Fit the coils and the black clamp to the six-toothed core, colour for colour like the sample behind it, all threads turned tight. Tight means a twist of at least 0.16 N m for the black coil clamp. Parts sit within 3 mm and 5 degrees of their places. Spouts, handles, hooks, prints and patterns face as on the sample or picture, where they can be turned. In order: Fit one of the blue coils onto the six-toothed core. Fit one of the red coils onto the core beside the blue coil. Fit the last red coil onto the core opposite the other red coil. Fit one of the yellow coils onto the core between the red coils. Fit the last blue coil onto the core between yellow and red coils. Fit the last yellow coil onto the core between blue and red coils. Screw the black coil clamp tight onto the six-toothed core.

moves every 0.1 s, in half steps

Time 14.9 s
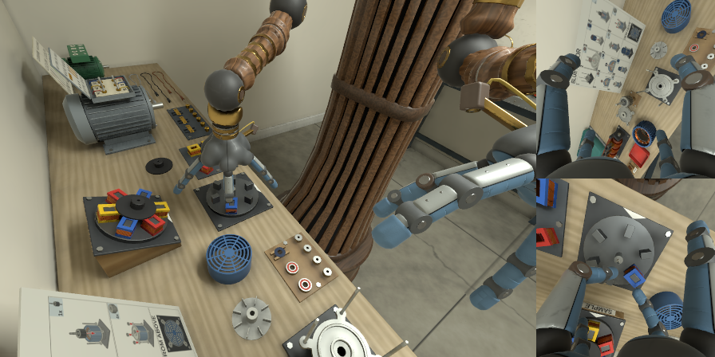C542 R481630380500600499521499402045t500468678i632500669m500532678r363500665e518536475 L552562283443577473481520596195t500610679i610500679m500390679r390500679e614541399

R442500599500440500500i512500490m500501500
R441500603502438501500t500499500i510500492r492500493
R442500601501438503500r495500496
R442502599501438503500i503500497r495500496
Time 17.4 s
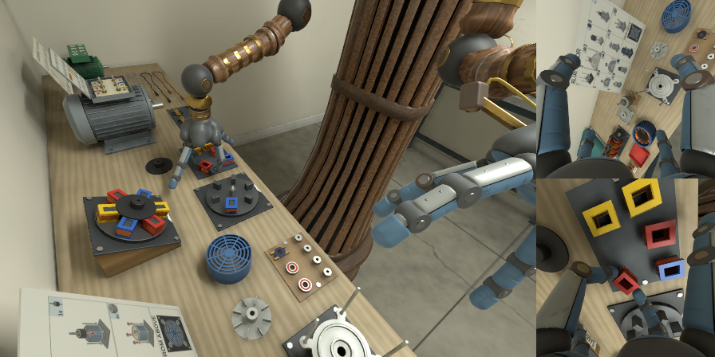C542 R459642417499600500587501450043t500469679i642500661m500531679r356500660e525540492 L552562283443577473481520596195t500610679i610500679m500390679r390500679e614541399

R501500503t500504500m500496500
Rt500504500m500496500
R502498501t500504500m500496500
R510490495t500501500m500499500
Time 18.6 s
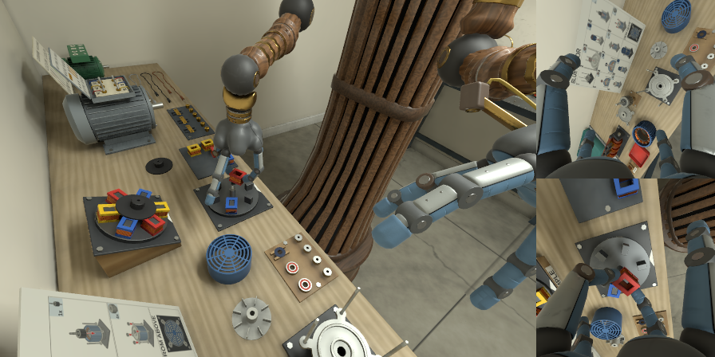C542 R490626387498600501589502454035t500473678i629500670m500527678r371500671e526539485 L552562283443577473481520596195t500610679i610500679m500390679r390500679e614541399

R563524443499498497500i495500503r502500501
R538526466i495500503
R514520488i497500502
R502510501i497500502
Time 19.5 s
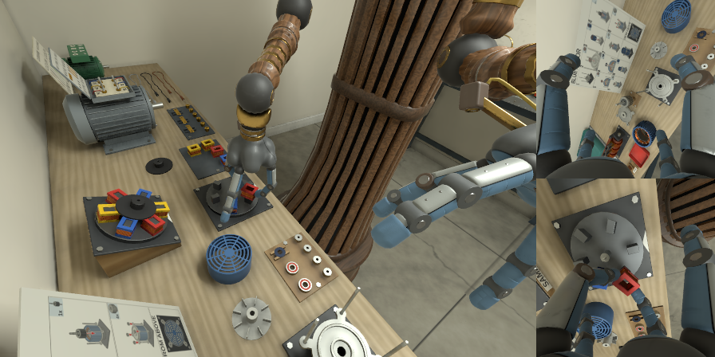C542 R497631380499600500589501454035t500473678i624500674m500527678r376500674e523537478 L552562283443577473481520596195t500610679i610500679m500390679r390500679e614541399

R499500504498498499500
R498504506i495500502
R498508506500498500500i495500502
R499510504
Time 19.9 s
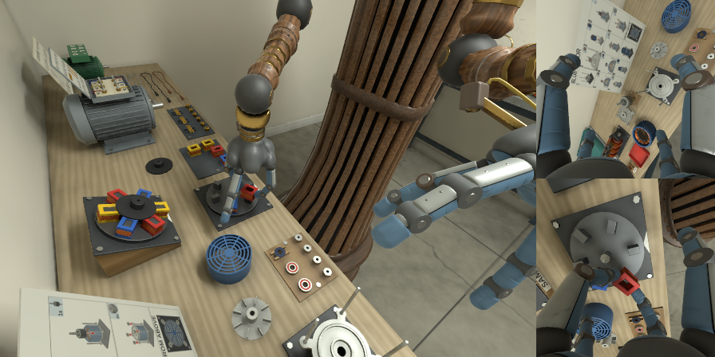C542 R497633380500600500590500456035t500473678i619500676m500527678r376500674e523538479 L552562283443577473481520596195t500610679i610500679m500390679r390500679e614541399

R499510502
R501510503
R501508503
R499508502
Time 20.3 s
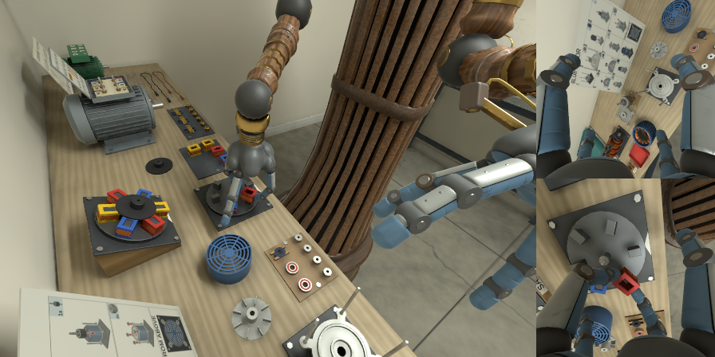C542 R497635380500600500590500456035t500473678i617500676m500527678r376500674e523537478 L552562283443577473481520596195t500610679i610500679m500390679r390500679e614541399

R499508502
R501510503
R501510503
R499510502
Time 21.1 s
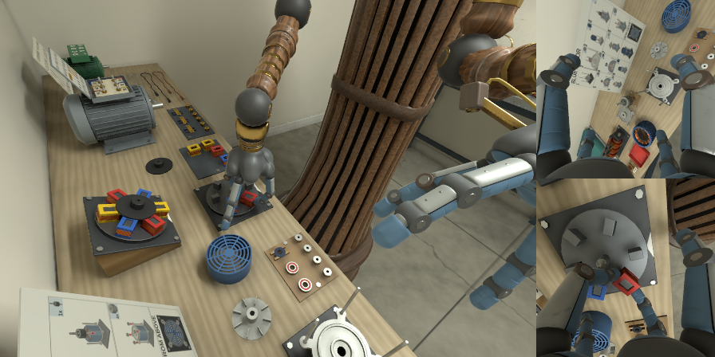C542 R497640380499600500590501456034t500473678i617500676m500527678r376500674e522537476 L552562283443577473481520596195t500610679i610500679m500390679r390500679e614541399

hold
Rt500509496i499500501m499487494
R499500502t500504499i499500500m500494498r498500499
R499498502t500499500i501500500m500501500r499500500
R499496502t500499500i501500500
R501490504t500498500m500502500
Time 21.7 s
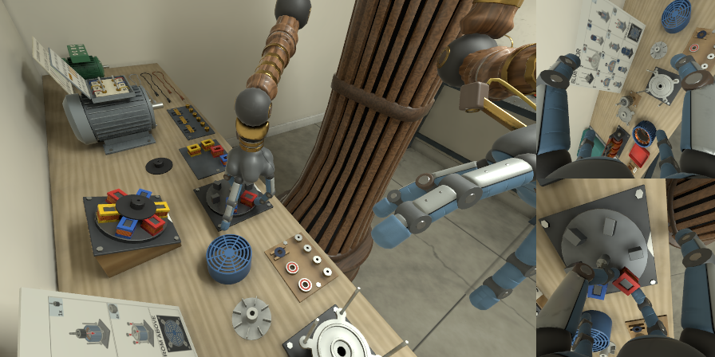C542 R497639380500600500590500456038t500471679i617500677m501529678r376500674e522537476 L552562283443577473481520596195t500610679i610500679m500390679r390500679e614541399

R501480504t500498500m500502500r501500501
R499464504t500497500i503500498m500503500r499500499
R498452508500504500500i506500496r495500497
R492460518500518500500i515500491r487500491
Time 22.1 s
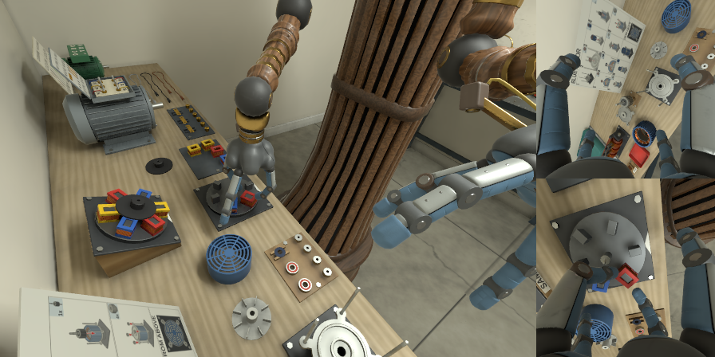C542 R497632380499600500589500455043t500468679i619500675m501531678r375500673e523538479 L552562283443577473481520596195t500610679i610500679m500390679r390500679e614541399

R485476533500532500500t500499500i517500490m499502500r487500491
R474490553500552500500i516500490
R465496568500570500500t500499500i513500490r490500492
R459500579500580500500i510500492r491500493
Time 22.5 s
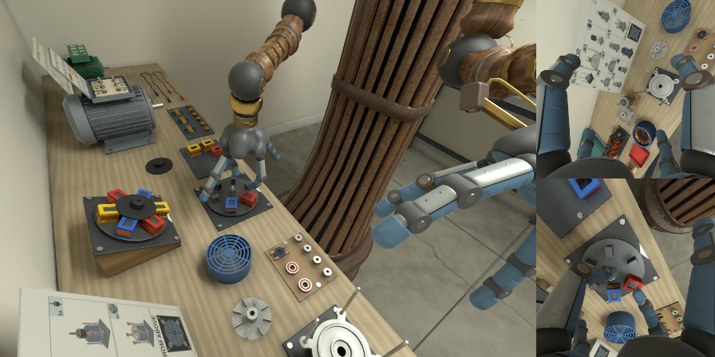C542 R491629391499600500566500425046t500467679i638500664m500533678r362500664e529540487 L552562283443577473481520596195t500610679i610500679m500390679r390500679e614541399

R457500585500584500500i507500494
R457500585502586501500i505500496r496500496
R455500584502586501500
R455500584499586502500r497500497
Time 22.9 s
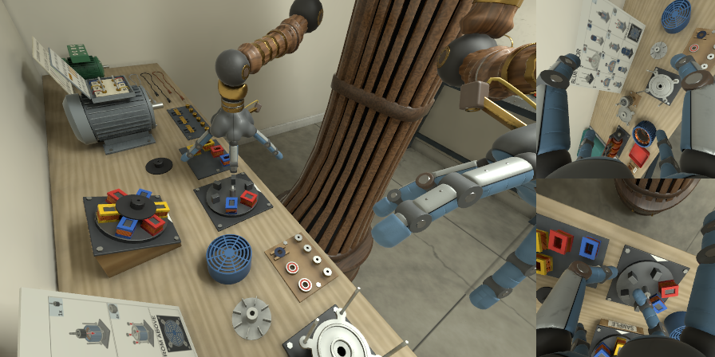C542 R482629409500600500505500400047t500467679i646500657m500533678r357500660e536542497 L552562283443577473481520596195t500610679i610500679m500390679r390500679e614541399

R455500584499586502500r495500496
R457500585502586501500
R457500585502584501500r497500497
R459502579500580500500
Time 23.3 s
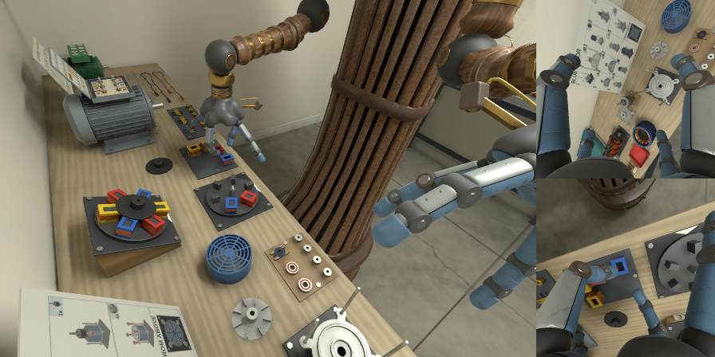C542 R472629427499600500443500418047t500467679i646500657m500533678r354500657e542542503 L552562283443577473481520596195t500610679i610500679m500390679r390500679e614541399

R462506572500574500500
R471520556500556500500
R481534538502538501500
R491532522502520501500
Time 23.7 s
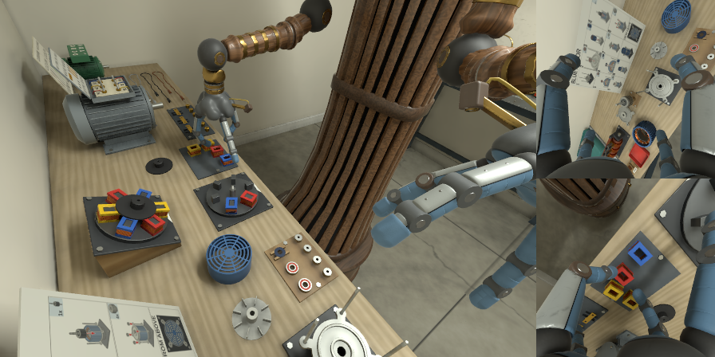C542 R466634440500600501413500451047t500467679i646500657m500533678r354500657e544542505 L552562283443577473481520596195t500610679i610500679m500390679r390500679e614541399

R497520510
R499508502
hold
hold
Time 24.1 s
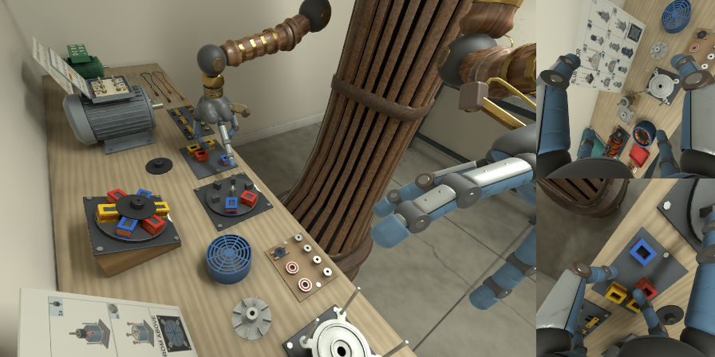C542 R465636440500600501411500454047t500467679i646500657m500533678r354500657e544542505 L552562283443577473481520596195t500610679i610500679m500390679r390500679e614541399

R501500503
R499500502
R489500494
R476498484498498499500
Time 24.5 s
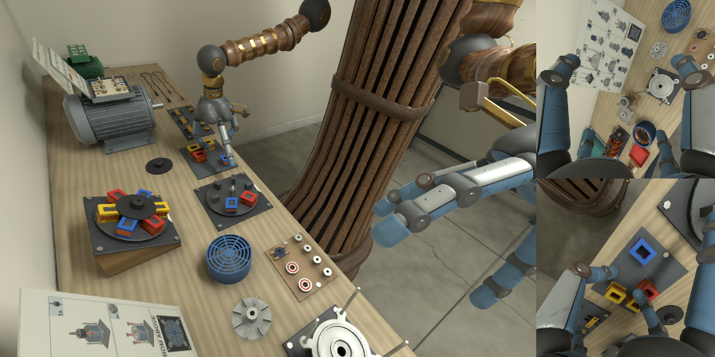C542 R464637440500600501412500453047t500467679i646500657m500533678r354500657e543542504 L552562283443577473481520596195t500610679i610500679m500390679r390500679e614541399

R455498470498494499500
R440500464498492499500
R453498470
R477498486
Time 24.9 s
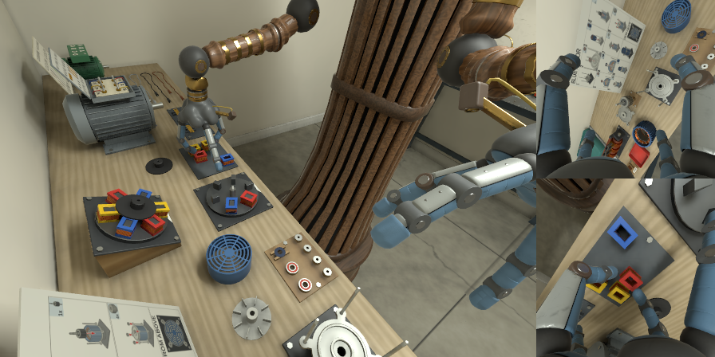C542 R454637433500600500414500450047t500467679i646500657m500533678r354500657e532541498 L551562283443578473481520596195t500610679i610500679m500390679r390500679e614541399

R495498496499498502500
hold
R501498503
hold
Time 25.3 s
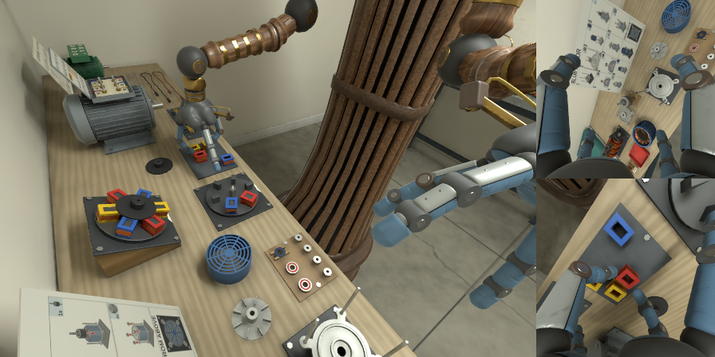C542 R453636432499600500414499449047t500467679i646500657m500533678r354500657e531541498 L552562283443577473481520596195t500610679i610500679m500390679r390500679e614541399

hold
hold
hold
R500500500
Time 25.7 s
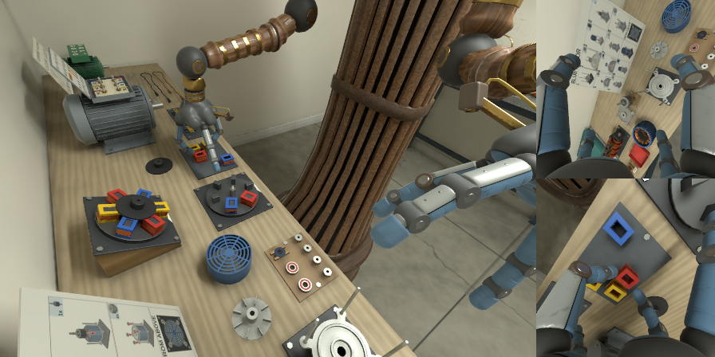C542 R453637432499600500414499449047t500467679i646500657m500533678r354500657e531541498 L552562283443578473481520596195t500610679i610500679m500390679r390500679e614541399

hold
hold
hold
R497502501500502500500
R496508499
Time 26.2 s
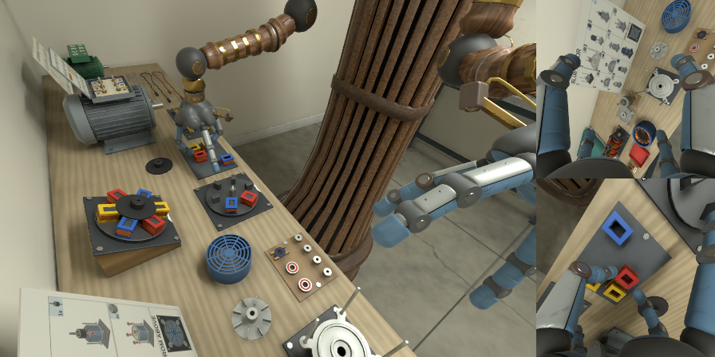C542 R452637432499600500414499450047t500467679i646500657m500533678r354500657e530541497 L552562283443577473481520596195t500610679i610500679m500390679r390500679e614541399

R496514499500502500500
R498520499
R498518499
R499514502
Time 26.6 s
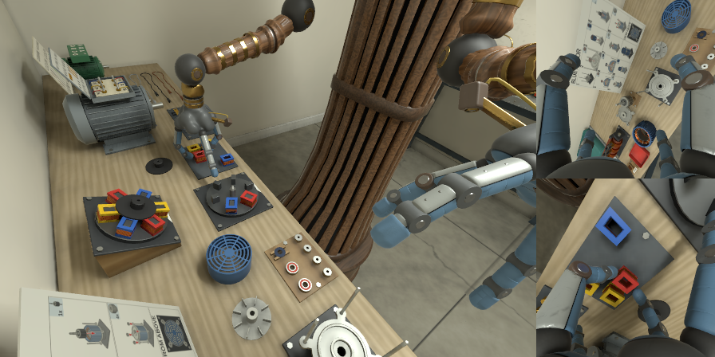C542 R451641431499600500413500450047t500467679i646500657m500533678r354500657e528541496 L552562283443577473481520596195t500610679i610500679m500390679r390500679e614541399

R501506503
R501502503
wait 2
Rt500502500m500498500
R501500503t500505500m500496500
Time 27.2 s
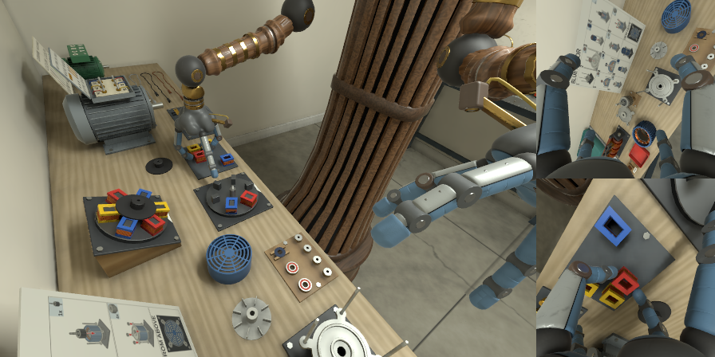C542 R451642431499600500413499450046t500467679i646500657m500533678r354500657e528541496 L552562283443577473481520596195t500610679i610500679m500390679r390500679e614541399

R501502503
Rt500505500m500496500
Rt500505500m500496500
R499496502t500499500m500499500
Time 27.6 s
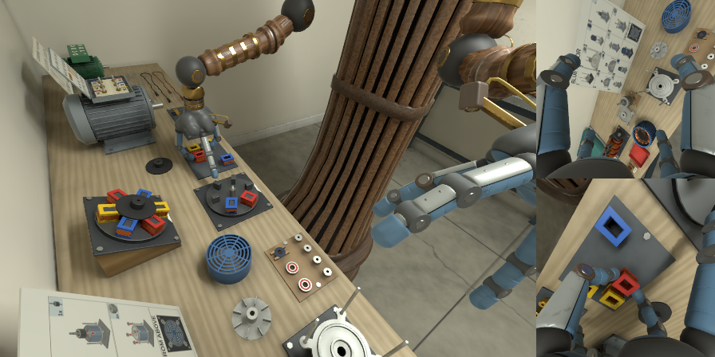C542 R452643431499600500413499450038t500472679i646500657m500530679r354500657e528541496 L552562283443577473481520596195t500610679i610500679m500390679r390500679e614541399

R499490502t500503498i498500502m500494497r502500502
R503480499498504499500t500507496i493500506m500488494r507500506
R511460485498514499500t500512494m500484492
R522444465500526500500i492500506m500486493r508500506
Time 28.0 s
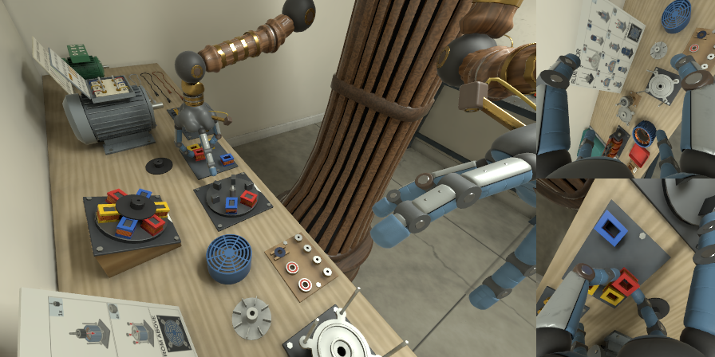C542 R452638430500600499411499455035t500473678i641500662m500528678r359500662e529541496 L552562283443578473481520596195t500610679i610500679m500390679r390500679e614541399

R535452440503544499500i492500506m500486493r508500506
R545470422501560498500i492500506r508500506
R550486413500566500500i492500505r508500505
R548494411500566500500i492500505r508500505
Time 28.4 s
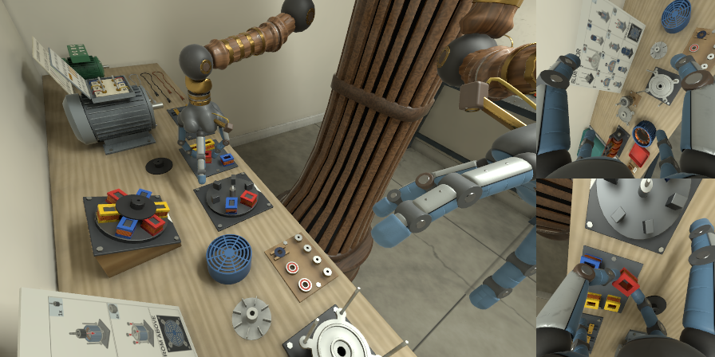C542 R461631413499600500400499495035t500473678i632500668m500528678r368500668e527541492 L552562283443577473481520596195t500610679i610500679m500390679r390500679e614541399

R548498412498566499500i492500505r508500505
R546500418498564499500i492500505r508500505
R541500433498552499500i491500505r509500505e474490464
R525502462498532499500
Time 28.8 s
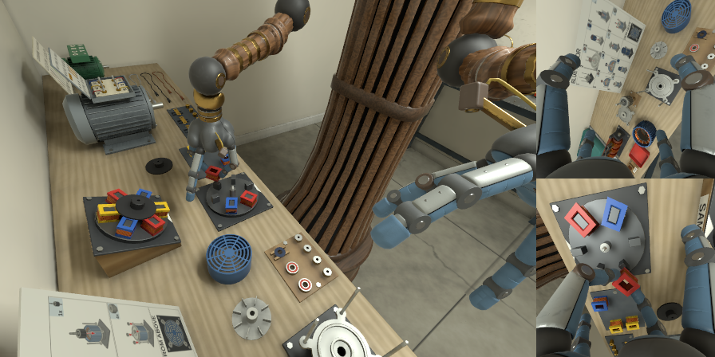C542 R471631395499600501408499540035t500473678i623500674m500528678r377500674e522538483 L552562283443578473481520596195t500610679i610500679m500390679r390500679e614541399

R508504488498514499500i495500502r505500503
R501500498i496500502r504500502
hold
hold
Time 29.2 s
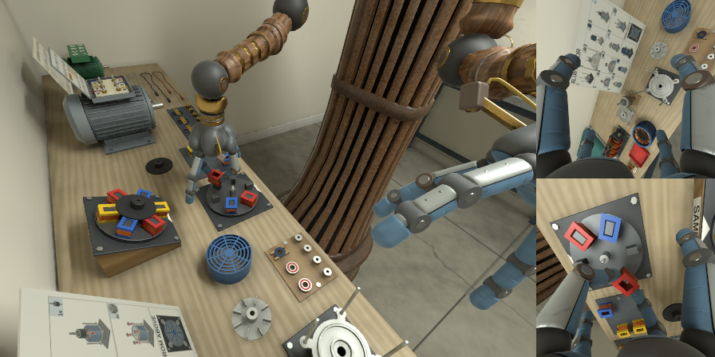C542 R472631393499600501411499546035t500473678i617500677m500528678r383500677e521538482 L552562283443577473481520596195t500610679i610500679m500390679r390500679e614541399

hold
R501498503498500499500
hold
R501502503500498500500
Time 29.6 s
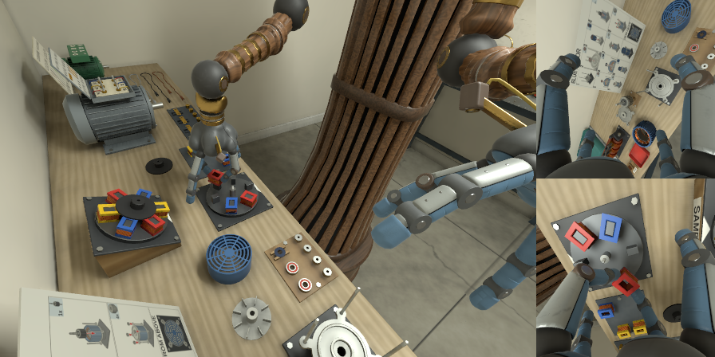C542 R472631393500600500411500546035t500473678i616500677m500528678r384500677e521538483 L552562283443577473481520596195t500610679i610500679m500390679r390500679e614541399

R501506503
R503508505500498500500
R503510505
R501510504
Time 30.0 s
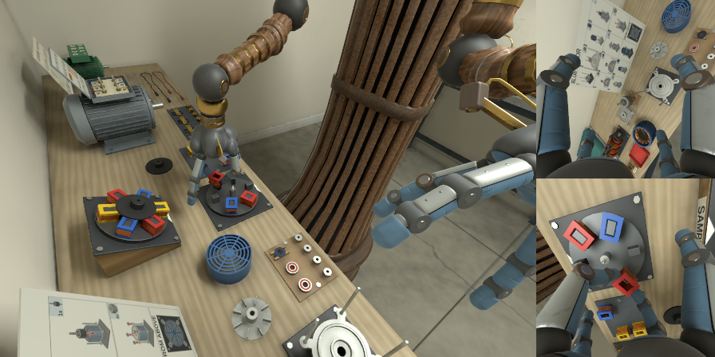C542 R472634393500600500410500544035t500473678i616500677m500528678r384500677e521538482 L552562283443577473481520596195t500610679i610500679m500390679r390500679e614541399

R499508502
R501510503
R501510503
R501510503
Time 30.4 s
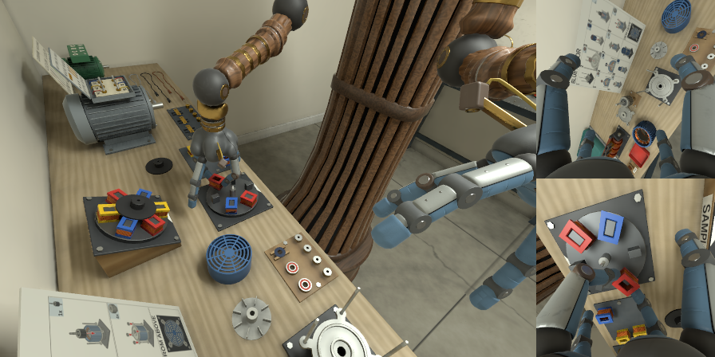C542 R472636393500600500410500544035t500473678i616500677m500528678r384500677e521538482 L552562283443577473481520596195t500610679i610500679m500390679r390500679e614541399

R501508504
R501508504
R501510504
R501510503
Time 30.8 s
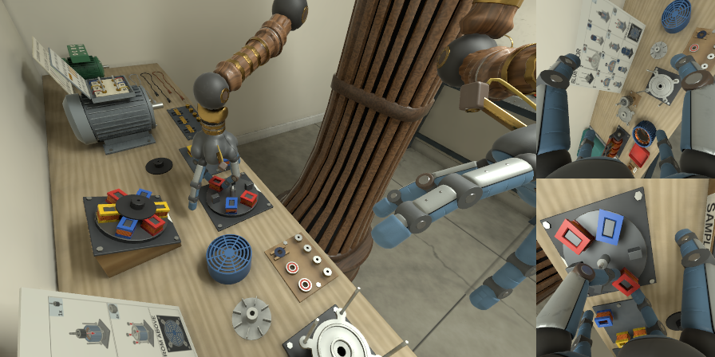C542 R472639393500600500410500544035t500473678i616500677m500528678r384500677e520538481 L552562283443577473481520596195t500610679i610500679m500390679r390500679e614541399

R501510503
R501508504
R501498503
hold
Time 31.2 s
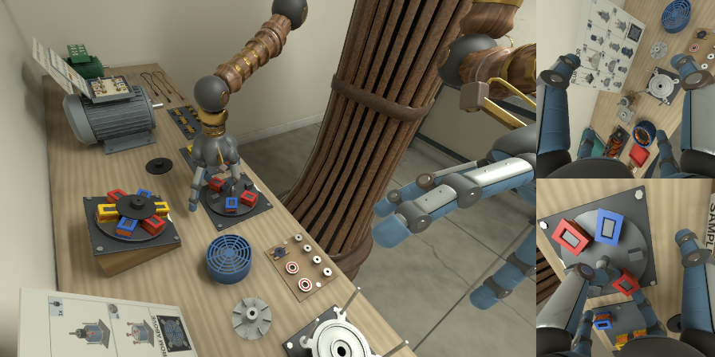C542 R472640393500600500410500545035t500474678i616500677m500528678r384500677e520538481 L552562283443577473481520596195t500610679i610500679m500390679r390500679e614541399

hold
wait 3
Rt500509496i499500500m501486494r501500500
R499498504t500504498m500493497
Rt500499500i501500500m499500500r499500500
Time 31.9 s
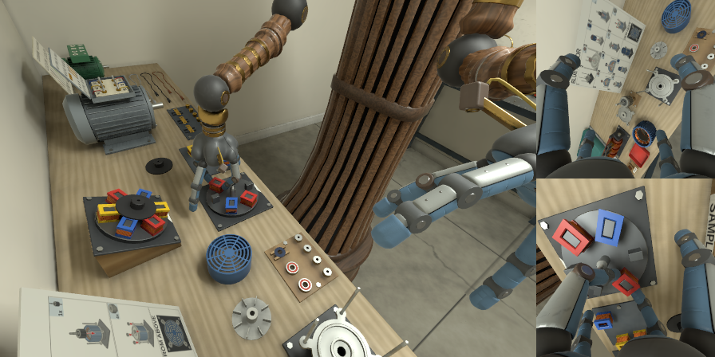C542 R472639393500600500410500544035t500473678i615500677m500528678r385500677e520538481 L552562283443577473481520596195t500610679i610500679m500390679r390500679e614541399

R499496502i501500500m500501500r499500500
R501492503t500499500m500502500
R501486503t500499500
R499478508
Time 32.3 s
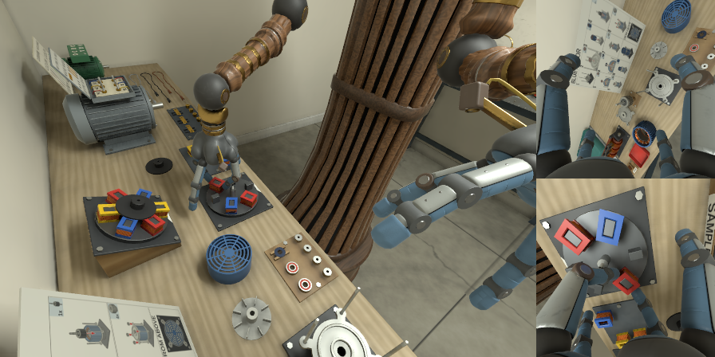C542 R473638393500600500410500544039t500471678i617500677m500530678r383500677e520538481 L552562283443577473481520596195t500610679i610500679m500390679r390500679e614541399

R493462527497506501500
R485452552497512503500t500499500i505500497r495500497
R474464586496520505500t500498500i516500491m500501500r484500491
R467482613494526506500t500498500i517500490r483500490
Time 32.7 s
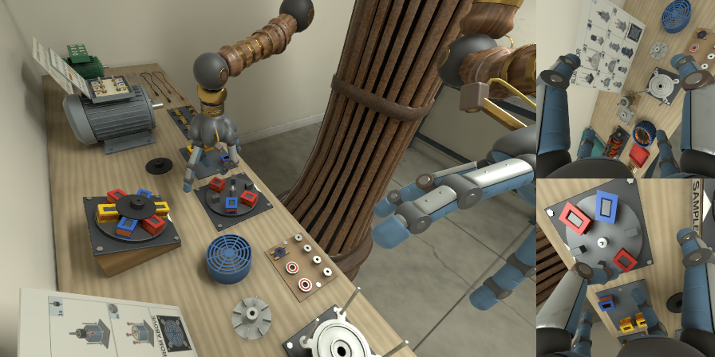C542 R469630404498600498415499552040t500470678i622500674m500530678r379500675e528541491 L552562283443577473481520596195t500610679i610500679m500390679r390500679e614541399

R463494627494528506500i518500488m500502501r482500488
R462500629494528506500t500499501i515500489r485500489
R460504628493530508500i512500491r488500491
R463506625493530508500t500499500i508500494r492500494
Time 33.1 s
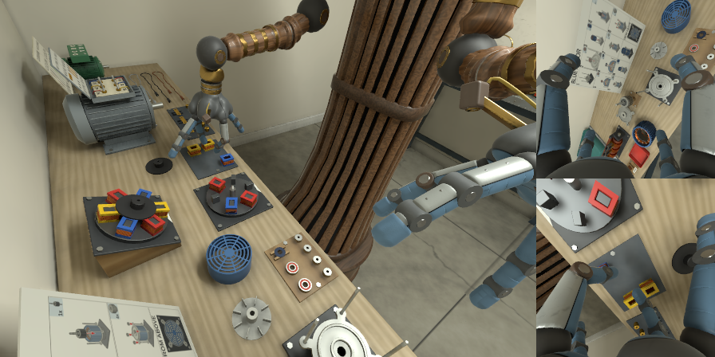C542 R461629431492599493428499569044t500468679i642500661m500532679r358500661e543542505 L552562283443577473481520596195t500610679i610500679m500390679r390500679e614541399

R468520610494524506500
R474534591496520505500i501500499r499500499
R484534556499512504500
R494524523499506502500
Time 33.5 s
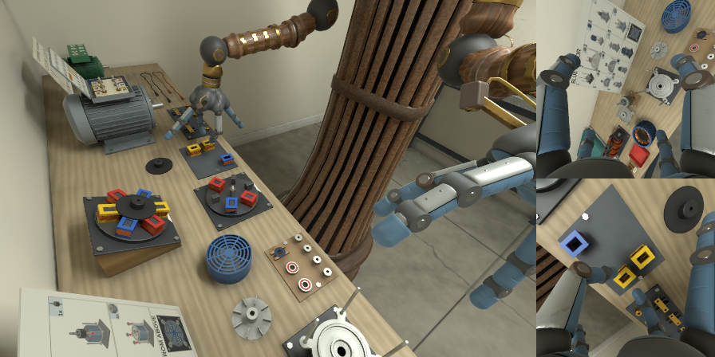C542 R455635450488599490439500579044t500468679i644500659m500532679r355500659e551542510 L552562283443577473481520596195t500610679i610500679m500390679r390500679e614541398

R500512506i502500498r498500498
hold
hold
hold
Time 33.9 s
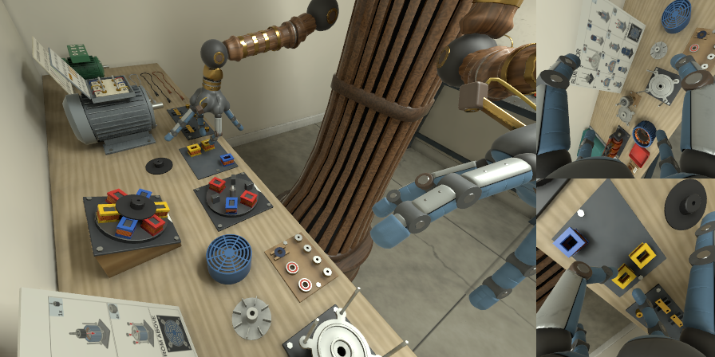C542 R455637451487599491440500580044t500468679i644500660m500532679r356500659e551542510 L552562283443577473481520596195t500610679i610500679m500390679r390500679e614541399

Ri503500497
hold
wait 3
R502504501
R502508501500498500500
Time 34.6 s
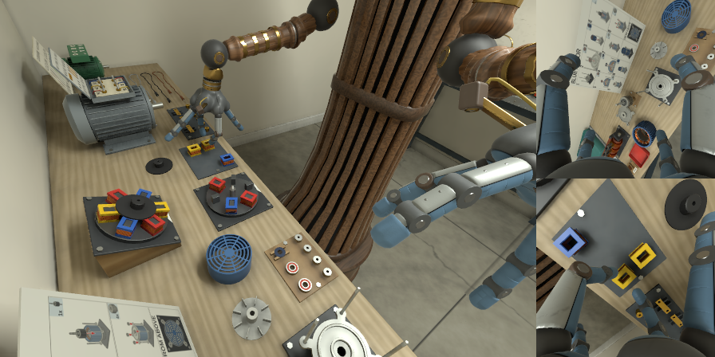C542 R455637450487599491440500580044t500468679i644500660m500532679r356500659e551542510 L552562283443577473481520596195t500610679i610500679m500390679r390500679e614541399

R500514500
R500518500
R502520501
R501516503
